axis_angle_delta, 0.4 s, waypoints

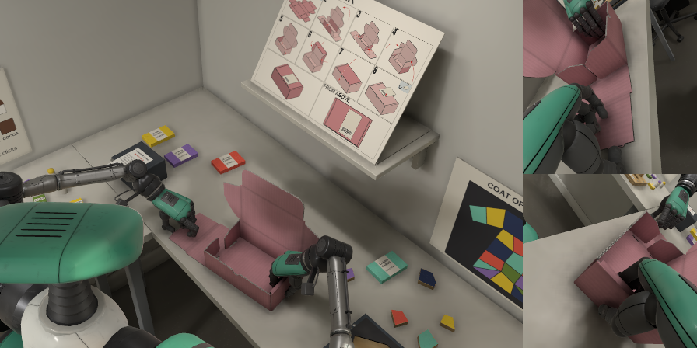R 512 -112 821, 1 -1 -100, -16 99 -1, 2, tips 17 41 122, 20 59 126, 3 56 124, -12 53 121, -27 54 108. L 518 225 801, 5 -16 -99, -18 97 -16, 26, tips 15 -17 107, 17 -73 108, 6 -44 75, -10 -40 66, -22 -39 60. Base. Camera -201 -534 1972, 60 42 -68, 57 -82 0

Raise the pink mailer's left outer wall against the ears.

right position: 0.1 -0.1 -1.0; rotation: -0.80 0.56 -0.19 0.5; gripper: 0.0; thumb: 0.4 3.5 -2.0; index: 0.0 -2.5 -1.2; middle: 0.2 -1.0 -0.5; ring: 0.1 -0.4 -0.1; little: 0.0 0.0 0.0
left position: 0.1 -0.7 1.9; rotation: -0.91 0.37 -0.17 0.8; gripper: 1.0; thumb: 0.3 -1.2 -0.3; index: 0.0 0.0 0.0; middle: 0.0 0.0 0.0; ring: 0.0 0.0 -0.1; little: 0.0 -0.1 0.0
